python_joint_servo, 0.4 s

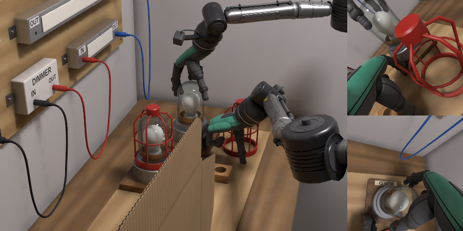R joints 97 47 -96 74 71 -74 61, 614 -319 155, -17 10 -98, 84 -51 -19, 88, tips 15 -5 124, 24 98 125, 6 98 125, -10 40 66, -21 39 60. L joints 73 -19 -92 52 32 -63 69, 509 -249 36, 8 -2 -100, -96 27 -8, 96, tips 15 12 123, 23 -106 124, 6 -106 125, -10 -41 67, -21 -39 60. Torso joints 310. Base. Camera 247 929 736, 28 -85 -45, -95 -31 -1
right.servo_j([1.689, 0.829, -1.679, 1.293, 1.231, -1.294, 1.072])
right.gripper.move(0.088)
right.move_thumb(0.015, -0.005, 0.124)
right.move_index(0.024, 0.098, 0.125)
right.move_middle(0.006, 0.098, 0.125)
right.move_ring(-0.010, 0.040, 0.066)
right.move_little(-0.021, 0.039, 0.060)
left.servo_j([1.268, -0.330, -1.605, 0.911, 0.564, -1.092, 1.212])
left.gripper.move(0.096)
left.move_thumb(0.015, 0.012, 0.123)
left.move_index(0.023, -0.106, 0.124)
left.move_middle(0.006, -0.106, 0.125)
left.move_ring(-0.010, -0.041, 0.067)
left.move_little(-0.021, -0.039, 0.060)
torso.move(0.310)
base.move(0.000, 0.000, 0.000)

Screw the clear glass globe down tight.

right.servo_j([1.633, 0.766, -1.563, 1.029, 1.588, -1.237, -0.064])
right.move_ring(-0.010, 0.041, 0.065)
right.move_little(-0.022, 0.039, 0.059)
left.servo_j([1.264, -0.339, -1.595, 0.884, 0.596, -1.091, 1.181])
left.move_middle(0.007, -0.098, 0.127)
left.move_little(-0.021, -0.038, 0.061)
torso.move(0.308)
